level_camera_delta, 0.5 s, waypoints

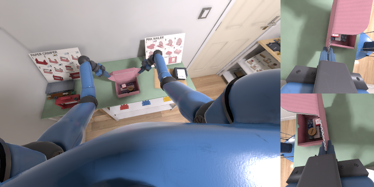R -6 721 573, -65 75 -16, -24 0 97, 6. L -281 692 507, 46 88 11, 23 1 -97, 6. Base. Camera 1668, 0 90 43, 100 0 0

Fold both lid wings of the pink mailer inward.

R501500481500548500494 L507500484499452500494 B500500500
